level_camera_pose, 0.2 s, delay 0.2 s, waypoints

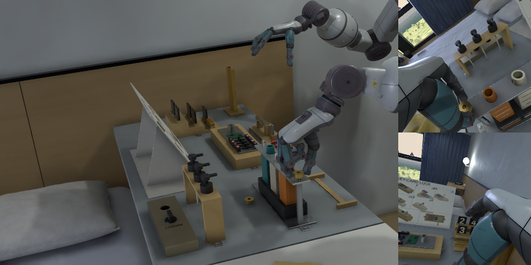R 240 464 1957, -39 84 -38, -92 -40 4, 119, tips 21 -14 152, 30 130 154, 6 130 154. L 193 578 1177, -1 100 0, 97 1 23, 13, tips 23 -35 153, 23 -80 155, 9 -56 78. Camera 737, -4 36 93, 99 10 0
R560616739461584462408460504119t500500500i500500500m500500500 L548645544499600500597501523013t500500500i500500500m500500500

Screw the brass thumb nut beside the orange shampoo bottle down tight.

R560616739461584462409460505119 L548645544495600499597505524030t499513500i499486500m500502511
